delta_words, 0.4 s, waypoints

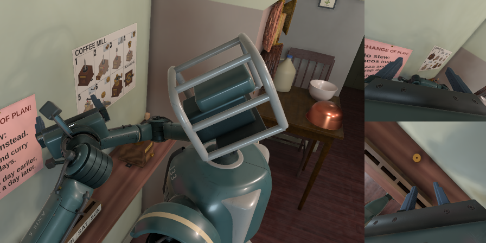R -297 807 751, -24 96 -16, -58 -1 81, 42. L -211 363 580, -44 7 89, 85 -29 44, 110. Base. Camera 901, 6 53 85, 99 -10 0

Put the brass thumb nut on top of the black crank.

R left 66 down 38 near 65 tipnear 2 cw 25 tipleft 3 B500500500
